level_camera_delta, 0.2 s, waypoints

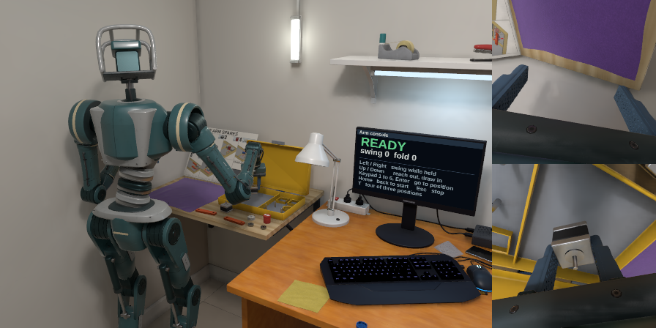R 20 720 1878, -2 97 26, -100 0 -8, 42. L -501 667 2015, 27 82 50, -64 54 -55, 110. Base. Camera 813, -1 31 95, 100 2 0

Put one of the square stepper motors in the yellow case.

R610500520501561499488 L499501500 B500500500
